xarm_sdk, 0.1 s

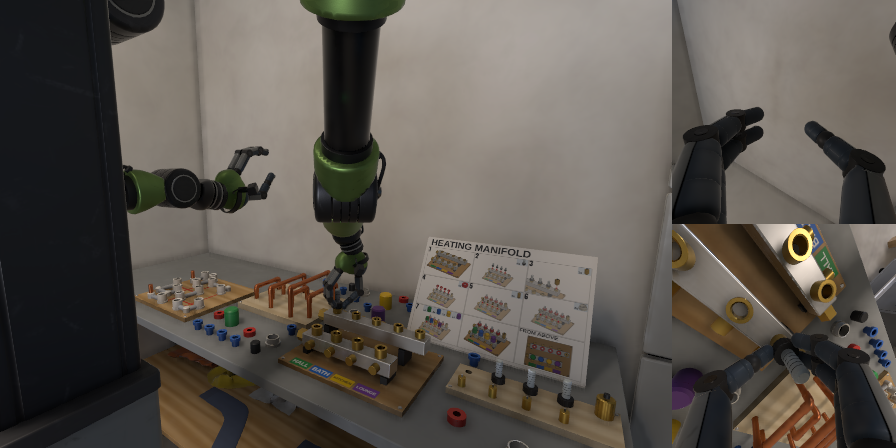R 547 112 115, -25 19 -95, -76 57 31, 18, tips 0 -19 143, 12 16 145, -12 18 146. L 395 222 479, 88 0 47, 47 0 -88, 44, tips 0 31 145, 12 -30 147, -12 -30 147. Base. Camera -195 -395 481, 81 56 -17, 57 -82 0
right.set_servo_cartesian([546.9, 112.3, 115.3, 161.7, 0.3, -127.0])
right.set_gripper_position(123)
right.move_thumb(0.0, -18.6, 143.4)
right.move_index(11.5, 16.1, 145.1)
right.move_middle(-11.5, 17.5, 145.7)
left.set_servo_cartesian([394.8, 222.3, 479.0, -62.2, 0.0, -90.0])
left.set_gripper_position(299)
left.move_thumb(0.0, 31.5, 145.4)
left.move_index(11.5, -30.0, 146.7)
left.move_middle(-11.5, -30.0, 146.7)
base.move(0.0, 0.0, 0.0)

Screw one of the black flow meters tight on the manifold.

right.set_servo_cartesian([545.1, 109.8, 116.4, 161.9, -0.2, -166.0])
right.set_gripper_position(23)
right.move_thumb(0.0, 9.1, 129.2)
right.move_index(11.5, -4.7, 135.5)
right.move_middle(-11.5, -6.0, 135.5)
left.set_servo_cartesian([394.1, 222.3, 479.1, -62.2, 0.0, -90.0])
left.set_gripper_position(300)
left.move_thumb(0.0, 31.7, 145.4)
left.move_index(11.5, -30.3, 146.8)
left.move_middle(-11.5, -30.3, 146.8)
base.move(0.1, 0.1, 0.0)
